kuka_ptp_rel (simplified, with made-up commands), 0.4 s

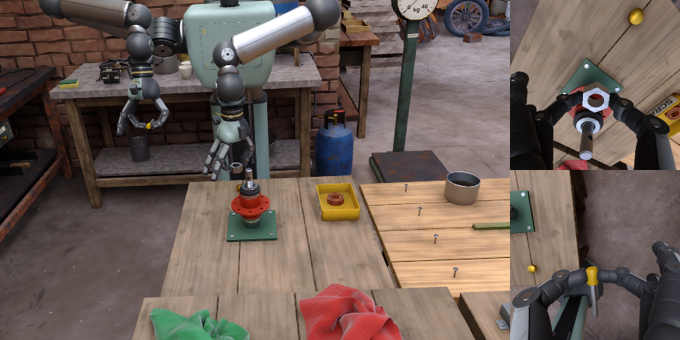R joints 137 55 -120 139 -74 8 -99, 437 -245 1040, 28 0 -96, -1 -100 -1, 8, tips 0 -17 130, 23 78 145, 0 9 130, -23 78 145. L joints 111 9 -112 93 -70 19 117, 522 9 948, 0 0 -100, -56 83 0, 26, tips 0 23 145, 23 -86 141, 0 -20 146, -23 -86 142. Torso joints 710. Base. Camera 1661 84 1544, -88 -2 -47, 1 100 -5

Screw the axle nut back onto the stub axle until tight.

R: PTP_REL {A1 -0.06, A2 -0.08, A3 -0.01, A4 -0.09, A5 0.03, A6 -0.01, A7 -0.02}
R: GRIP(0.0)
L: PTP_REL {A1 6.45, A2 -0.75, A3 -4.45, A4 -9.80, A5 -1.04, A6 9.97, A7 2.55}
L: GRIP(11.0)
L: SET_index({index_x 0.0, index_y 4.9, index_z 2.3})
L: SET_ring({ring_x 0.0, ring_y -0.5, ring_z -0.5})
